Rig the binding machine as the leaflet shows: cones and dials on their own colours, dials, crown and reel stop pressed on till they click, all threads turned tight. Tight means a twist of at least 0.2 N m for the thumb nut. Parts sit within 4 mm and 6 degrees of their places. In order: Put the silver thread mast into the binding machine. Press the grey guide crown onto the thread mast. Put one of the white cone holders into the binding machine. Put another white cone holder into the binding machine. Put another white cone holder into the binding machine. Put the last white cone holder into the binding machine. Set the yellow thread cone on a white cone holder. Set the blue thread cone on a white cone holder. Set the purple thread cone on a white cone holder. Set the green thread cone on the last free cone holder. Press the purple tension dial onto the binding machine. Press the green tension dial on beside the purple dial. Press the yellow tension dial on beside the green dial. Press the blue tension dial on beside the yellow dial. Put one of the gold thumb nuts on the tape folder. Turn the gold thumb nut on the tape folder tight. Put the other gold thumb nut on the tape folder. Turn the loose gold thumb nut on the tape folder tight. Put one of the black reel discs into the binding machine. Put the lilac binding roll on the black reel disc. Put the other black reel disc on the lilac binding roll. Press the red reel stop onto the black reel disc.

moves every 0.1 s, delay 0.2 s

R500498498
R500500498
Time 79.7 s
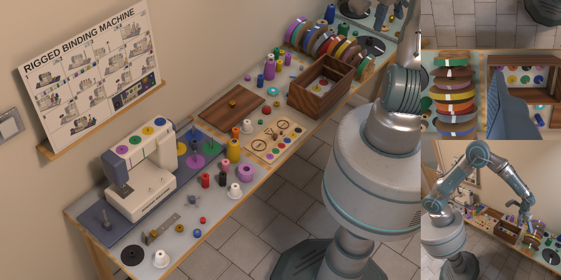C547 R658749623500600499415500448090e644625549

R500505499e500508502
R499512499e500515502
R499518498e500521502
R499522498e500524502
R500525498e501526503
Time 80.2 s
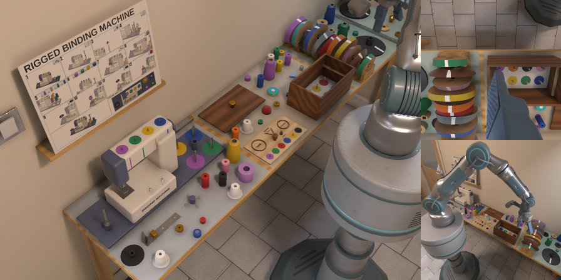C547 R658752623500600499415500448090e644628549

R500525498e501526503
R500522499e500524502
R500520499e500523502
R500518499e500522501
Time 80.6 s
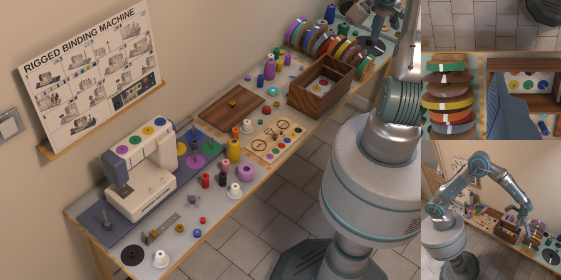C547 R658764622500600499415499448090e644640550

R499519498e500522501
R499518498e500522501
R499519499e500522501
R500519499e500523502
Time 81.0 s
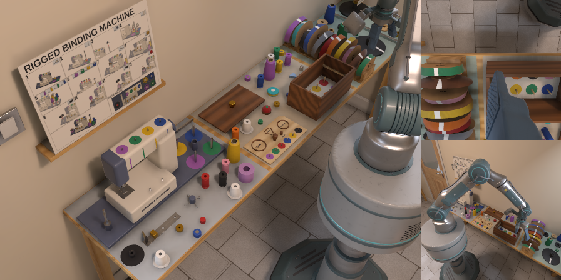C547 R658771622500600499415499448090e644646550

R500520499e500523502
R500519498e500523501
R500520498e500524501
R500521498e500524501
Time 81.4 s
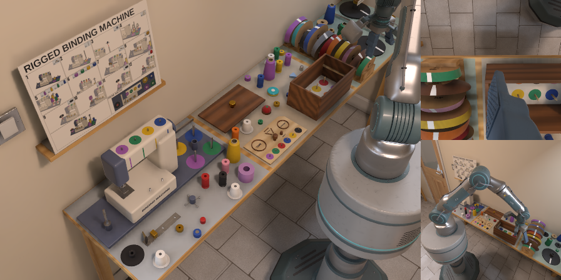C547 R658780623500600499415499448090e644655550

R500520499e500524502
R500516499e500522500
R499510499e499517499
hold
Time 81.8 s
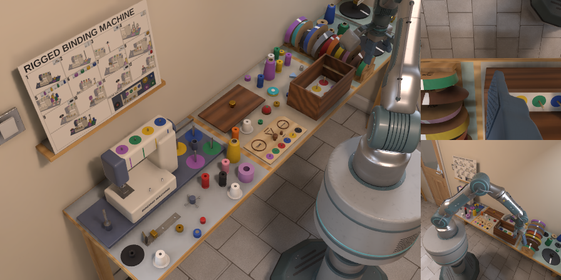C547 R658790622500600499415499448090e644666549

hold
hold
hold
hold
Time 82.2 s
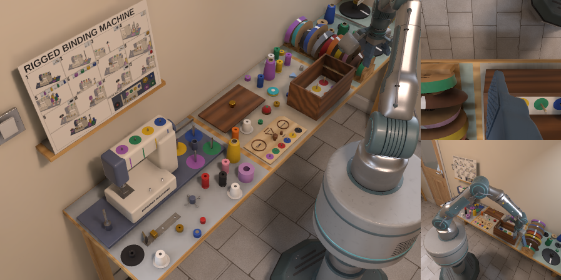C547 R658791623500600499415500448090e643668549

R493500497
R483500494499499501500
R467501490499498503500
R453502487498497504460
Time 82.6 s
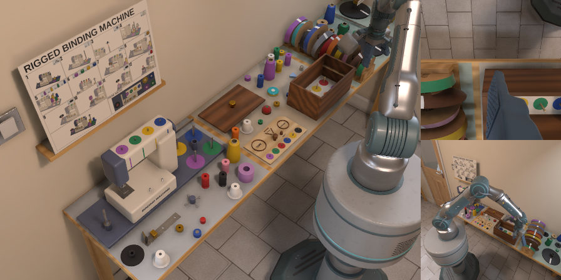C547 R656792622500600499415499448090e643668549

R442503484497497505460
R436503483497497506460
R433504482497497507460
R433504482497496507460
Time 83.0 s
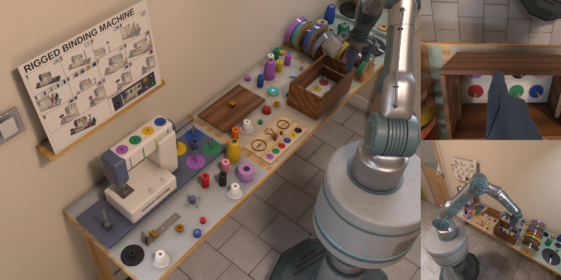C547 R633793616493600495417492444053e633666548

R432504482497496507460
R432504481497496506460
R432504481497497506466
R432505482496497507500
